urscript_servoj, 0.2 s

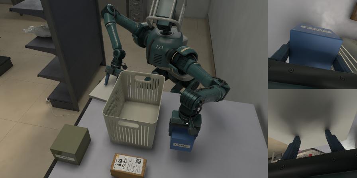R joints 131 13 -127 116 -100 40 -98, 457 10 757, 49 24 -84, -44 90 0, 63. L joints 119 76 -93 69 86 -115 36, 398 590 869, 1 1 -100, 71 -70 0, 89. Torso joints 132. Camera 827 903 1567, -39 -64 -66, -85 53 -1
servoj([2.2859, 0.2190, -2.2242, 2.0166, -1.7482, 0.7055, -1.7055]) # right
rq_move(108) # right
servoj([2.0700, 1.3346, -1.6292, 1.1972, 1.5057, -2.0030, 0.6365]) # left
rq_move(49) # left
set_torso([0.132])

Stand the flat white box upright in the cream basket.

servoj([2.2757, 0.2189, -2.2299, 2.0151, -1.7326, 0.7045, -1.7155]) # right
servoj([2.0710, 1.3312, -1.6287, 1.1933, 1.5057, -2.0061, 0.6358]) # left
rq_move(63) # left
